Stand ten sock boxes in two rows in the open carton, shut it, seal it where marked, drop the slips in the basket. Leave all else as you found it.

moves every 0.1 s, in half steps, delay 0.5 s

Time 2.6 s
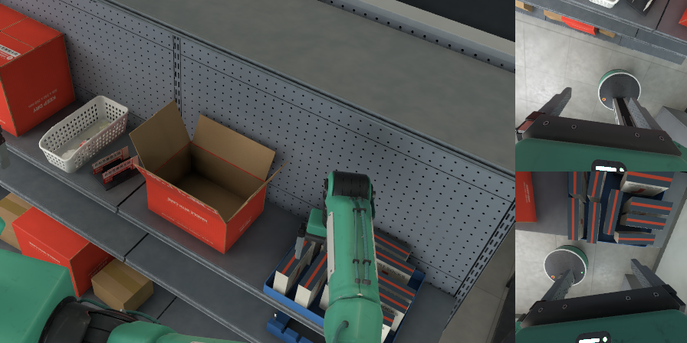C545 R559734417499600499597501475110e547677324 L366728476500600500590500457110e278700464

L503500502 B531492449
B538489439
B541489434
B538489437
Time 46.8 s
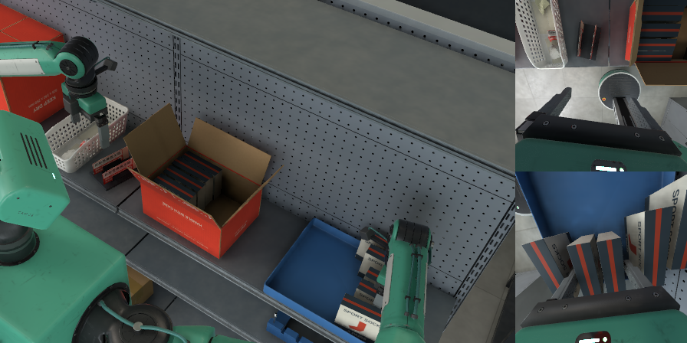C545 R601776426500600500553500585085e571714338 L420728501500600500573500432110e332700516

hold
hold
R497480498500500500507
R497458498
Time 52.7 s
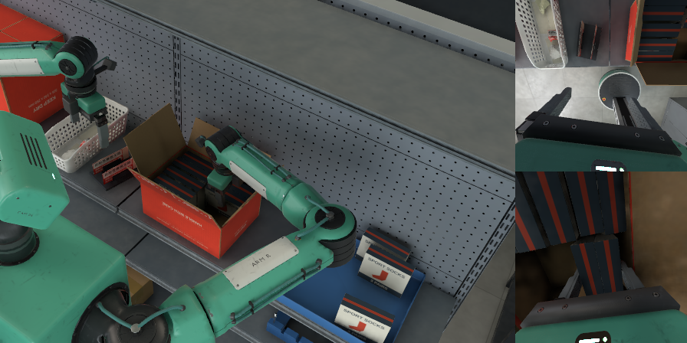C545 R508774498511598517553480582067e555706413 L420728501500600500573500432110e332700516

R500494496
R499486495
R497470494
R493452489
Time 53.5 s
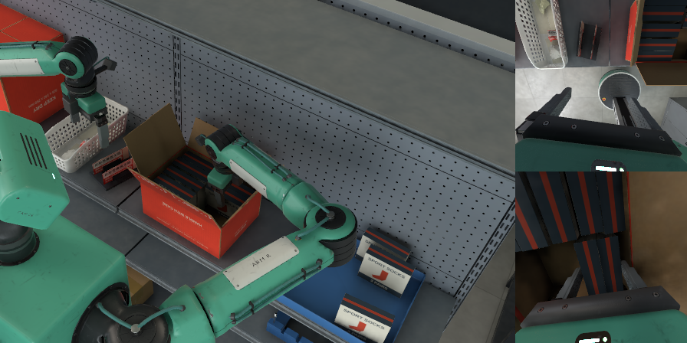C545 R508771498511598517553480582073e555705412 L420728501500600500573500432110e332700516

R508396491503500499472
R515398490
R531412486504500498500
R553438478
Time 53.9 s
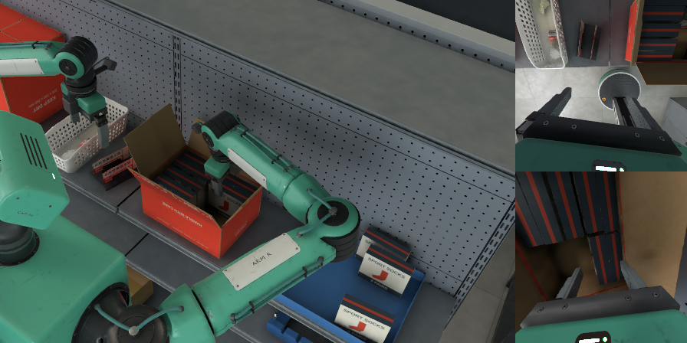C545 R506755495512598518553479582073e555696411 L420728501500600500573500432110e332700516

R574464469504500498500e527494446
R593484464e534504434
R602496460502500497500e536514431
R606498458504502498500e535520428
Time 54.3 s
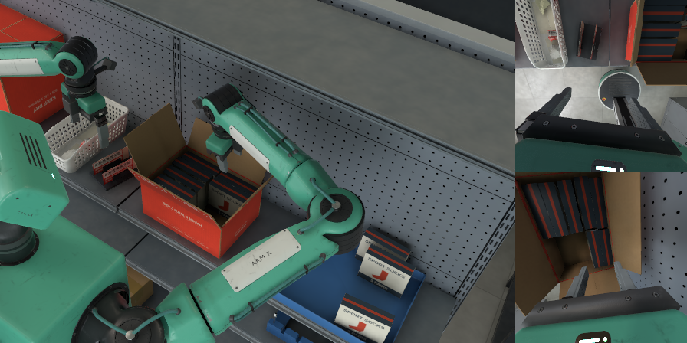C545 R509735494513597520553477581045e555688406 L419728501500600500573500432110e332700516

R606498458504502498500e531518428
R603500458504500498500
R602504460502500497500
R598516463502500497500
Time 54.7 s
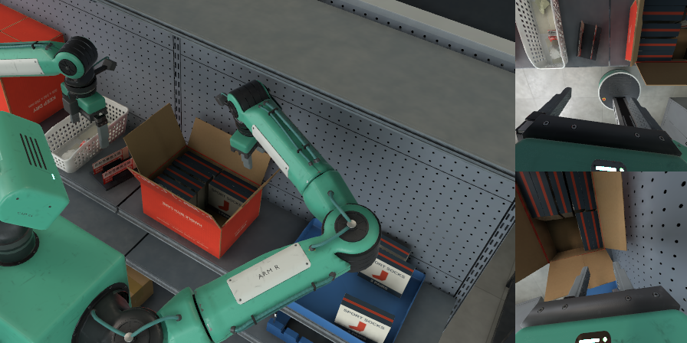C545 R526730487514597522553474581045e562688393 L420728501500600500573500432110e332700516

R597530469504500498500
R592544473504500498500e513528454
R590554474504502498500
R590558474503502495500
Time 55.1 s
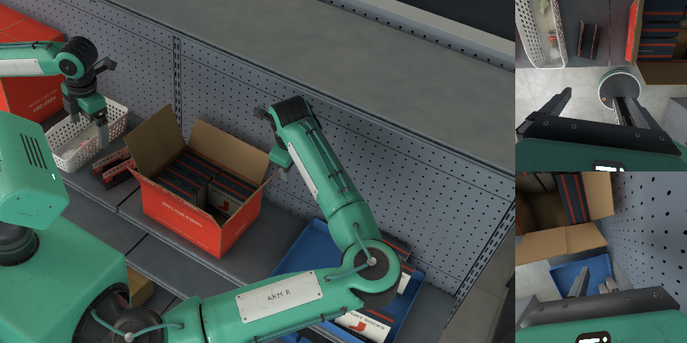C545 R548731479515596524553472580045e568692378 L420728501500600500573500432110e332700516

R586560476
R580560478504500498500
R564556482504500498500
R540550487e502516492
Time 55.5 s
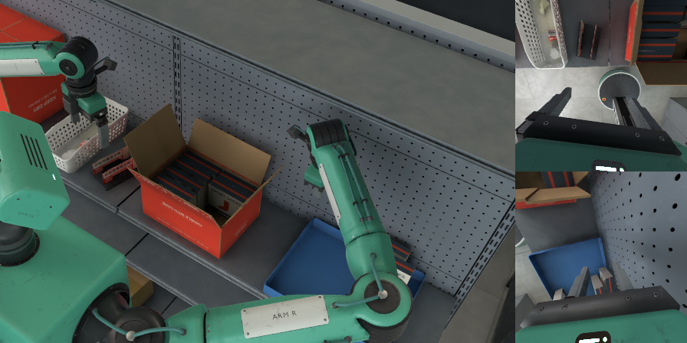C545 R568740473517595526552469579045e571699366 L420728501500600500573500432110e332700516

R520540493
R504528498
R498514499
hold
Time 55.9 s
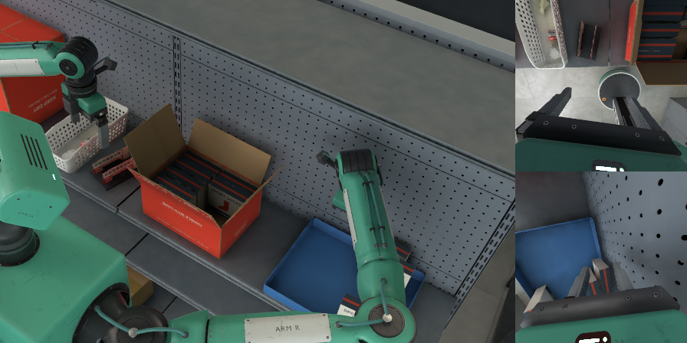C545 R585753469518594528552467579045e572706360 L420728501500600500573500432110e332700516

R498498499
hold
hold
R498514499
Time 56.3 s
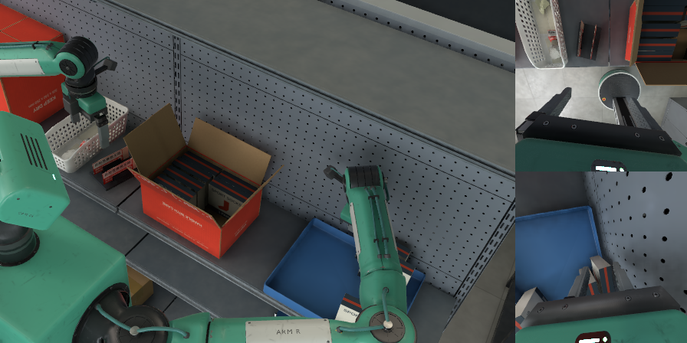C545 R588759468519594528552466579045e572708359 L420728501500600500573500432110e332700516

R499534502
R502558504
R504568505
R505570503
R505556499e500516512
R510536492
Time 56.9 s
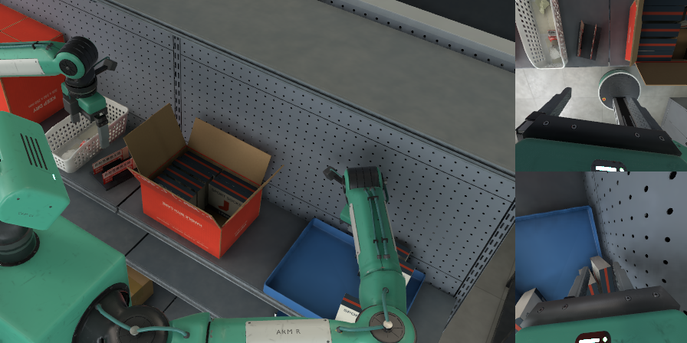C545 R588762468519594528552466579045e572709359 L420728501500600500573500432110e332700516

R514518488
R517506482
R518500481
R521496480
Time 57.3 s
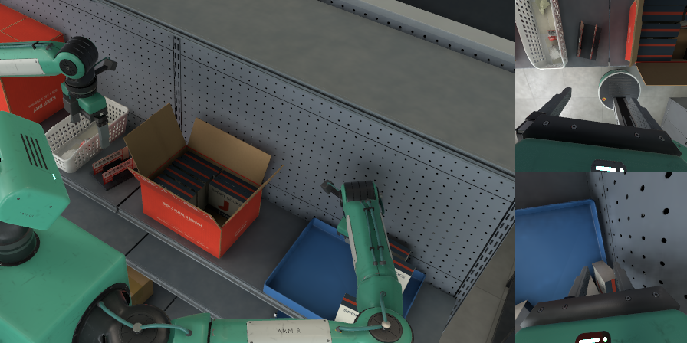C545 R589776469519594528552466579045e573713361 L420728501500600500573500432110e332700516

R518496481
R516496484
R510496487
R501492494
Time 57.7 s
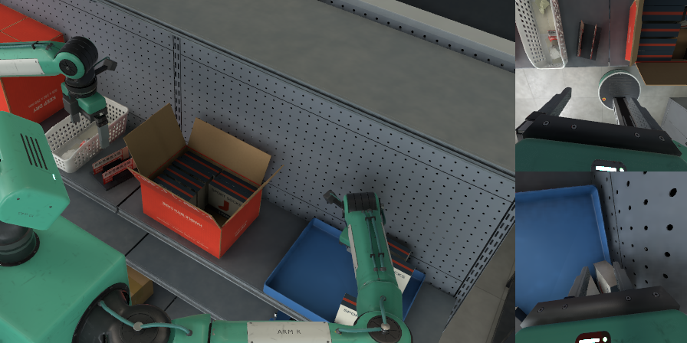C545 R592780467519594528552466579045e573714358 L420728501500600500573500432110e332700516

R494482499
R491456499
R491430495
R500416484497500501500e499470495
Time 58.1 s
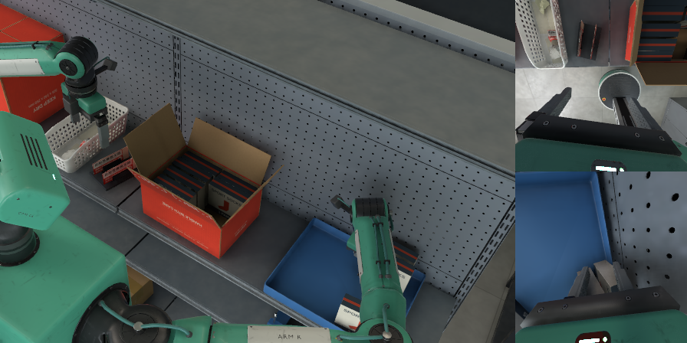C545 R596779463519594528552466579045e573715356 L420728501500600500573500432110e332700516

R513416473493500505540
R538432455484498511540
R559452442478498515540
R565470441478498515530
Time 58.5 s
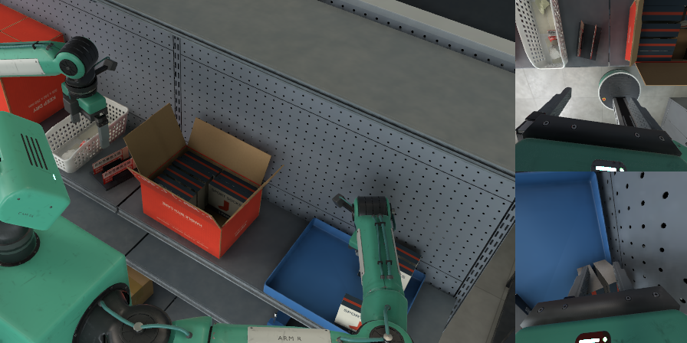C545 R596774463519594528552466578045e573713354 L420728501500600500573500432110e332700516

R558480448481498512500
R540490463
R523496481496500500500
R508498491498500499500
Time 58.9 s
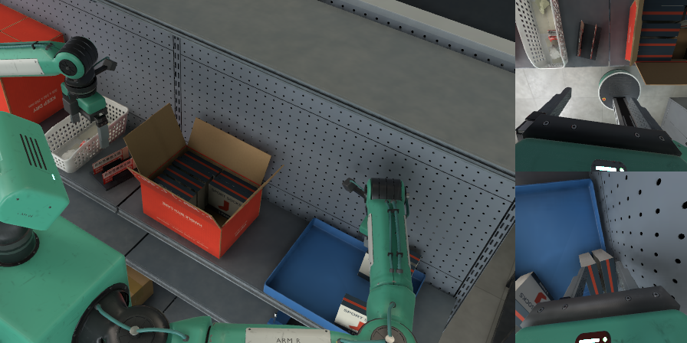C545 R601758456513597521553475581076e572708353 L420728501500600500573500432110e332700516

Re499490506
R498498499
hold
hold
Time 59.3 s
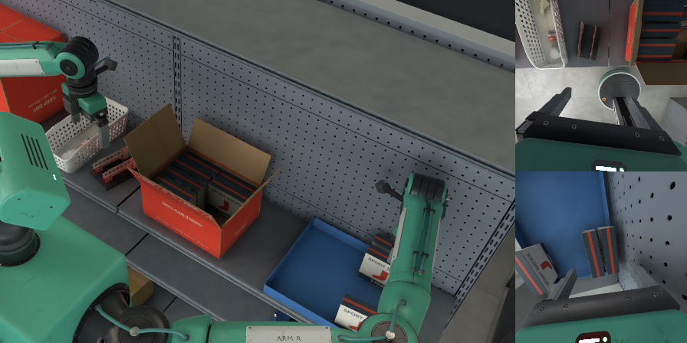C545 R612755447506599511553487584095e572707354 L420728501500600500573500432110e332700516

R491520511
R485542521
R484558523
R487560518
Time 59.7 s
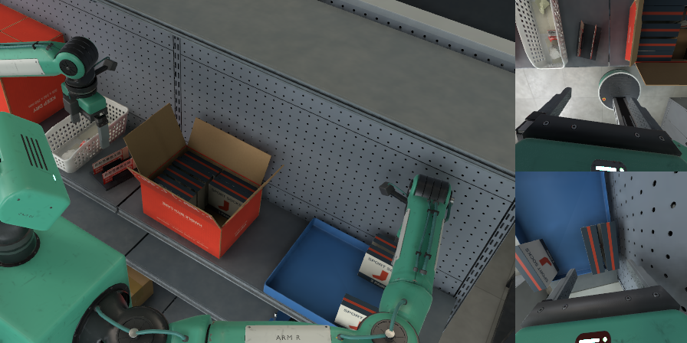C545 R613755447506599511553488584095e572706355 L420728501500600500573500432110e332700516

R492556509
R496550500
R498538496
R498526496
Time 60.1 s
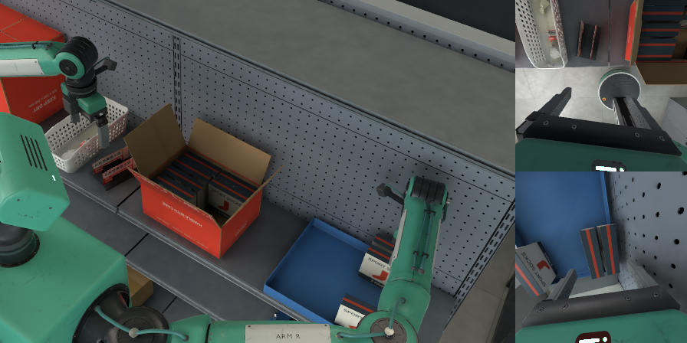C545 R611761449506599510553488584095e572708357 L420728501500600500573500432110e332700516

R496514495494500503500
R493504491489500507486
R491498492486500508500
R492496490486500508500
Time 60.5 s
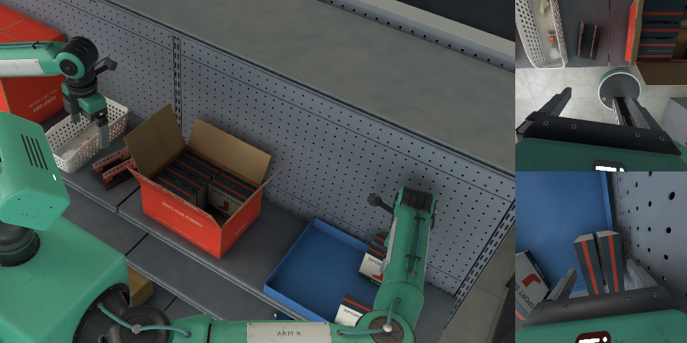C545 R610773451506599510553488584095e573712358 L420728501500600500573500432110e332700516

hold
hold
hold
R497496498500500500482
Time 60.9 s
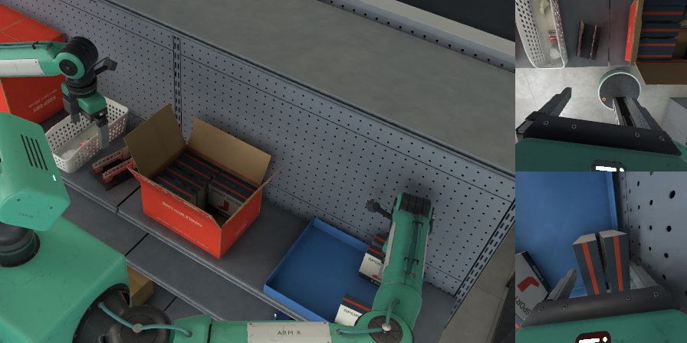C545 R609776450503600505553494584081e573713361 L420728501500600500573500432110e332700516

hold
hold
R498498499
hold
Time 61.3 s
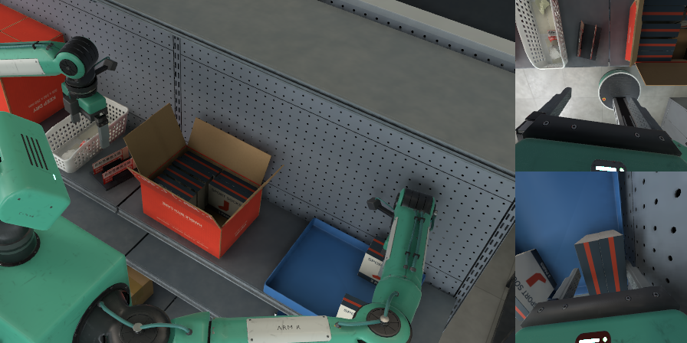C545 R609776449500600500553500585082e572713363 L420728501500600500573500432110e332700516

hold
R498482499500500500507
R498460499e499482506
R498426499e497466505
R494402499
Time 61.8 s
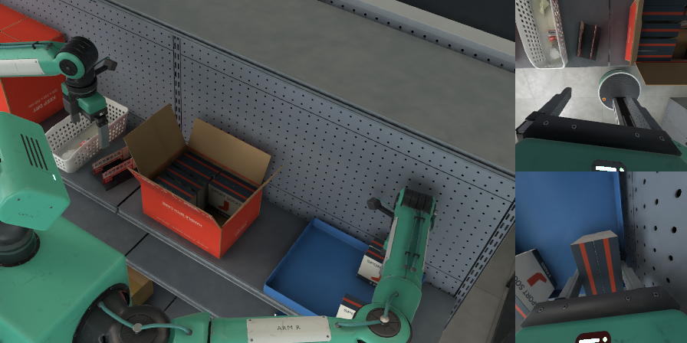C545 R609776449500600500553500585067e572713363 L420728501500600500573500432110e332700516

R487390502
R476392505
R452408507
R428422511
R410432515e496472502
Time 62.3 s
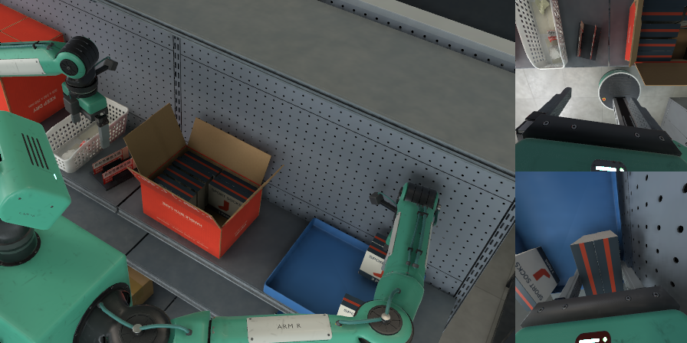C545 R609766449500600500553500584067e572707362 L420728501500600500573500432110e332700516

R402436517e495468509
R398438516
R398438516500502500500
R399438517
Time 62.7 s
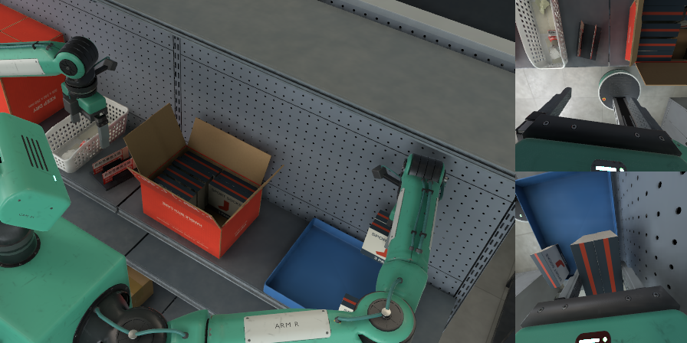C545 R602746450500600500553500584067e571701362 L420728501500600500573500432110e332700516

R399440517
R399440517e489466535
R397442521e486462540
R398454528e484466546
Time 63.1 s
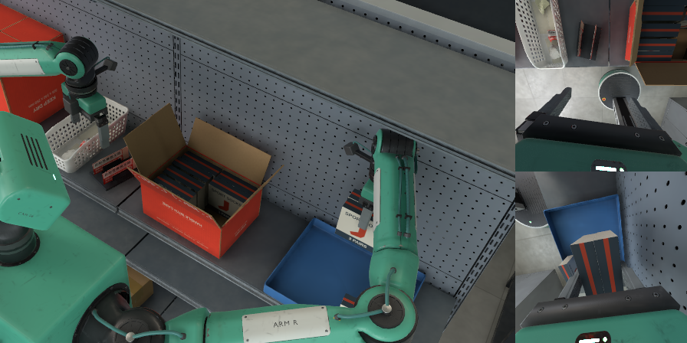C545 R582733454500600500554500584067e570696363 L420728501500600500573500432110e332700516

R397470537e483474557
R398484547e479478567
R398492551e475480574
R397496553e472480576
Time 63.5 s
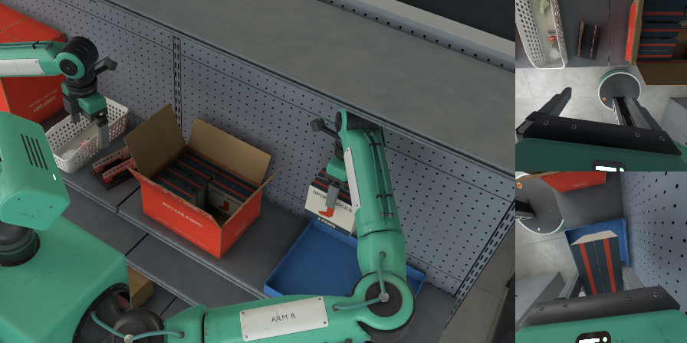C545 R562721458501600500554500584067e568689369 L420728501500600500573500432110e332700516

R396498555e467480580
R396498555e462482580
R398500551e458484580
R405510547e460492572
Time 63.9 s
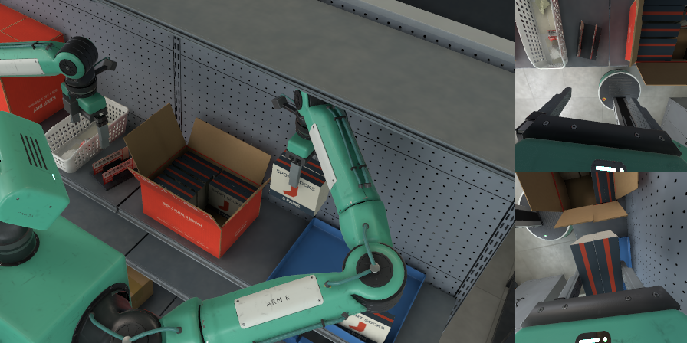C545 R541716467501600500554500584067e564684381 L420728501500600500573500432110e332700516

R416526537501500503500e468502562
R433554523e482518547
R451576508e492530533
R467582501e499532522
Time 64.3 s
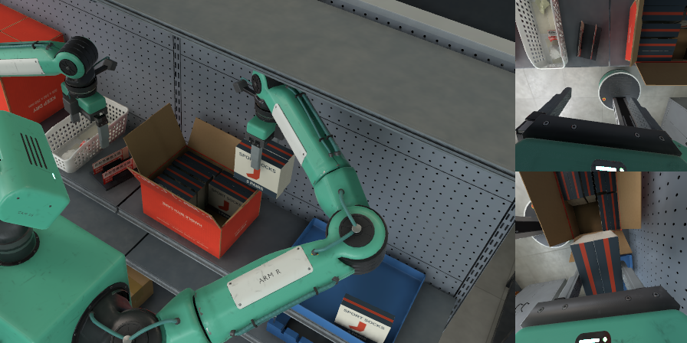C545 R520717479501600500554500584067e557680397 L420728501500600500573500432110e332700516

R478564499e502530517
R488538497
R496518495
R500504496
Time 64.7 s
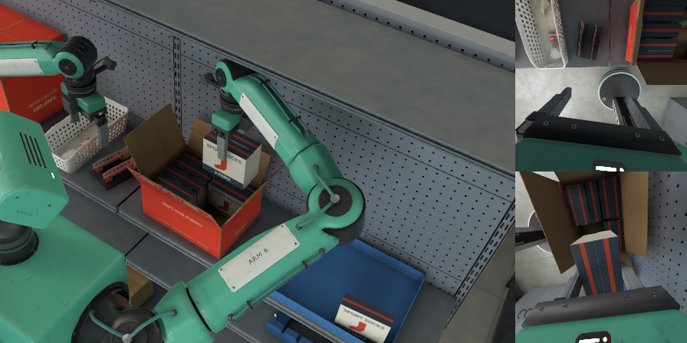C545 R504725486500600500554500584067e552682407 L419728501500600500573500432110e332700516

hold
hold
R499496497
R499498497
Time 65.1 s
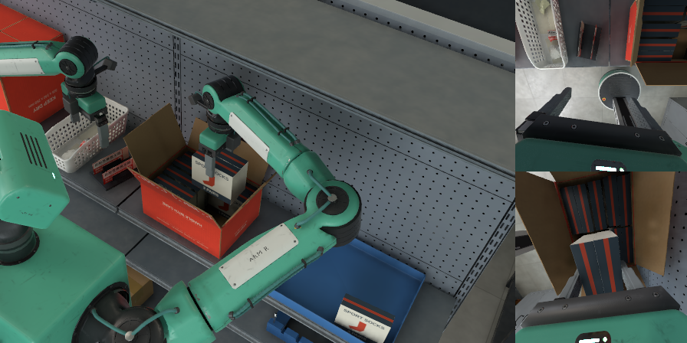C545 R499737486500600500554500584067e553686409 L420728501500600500573500432110e332700516

R498506492495500501500
R495516485489500507500
R493532480481500512500
R494544475476500516500
R494552478481500512500
R496554486489500507500e502530508
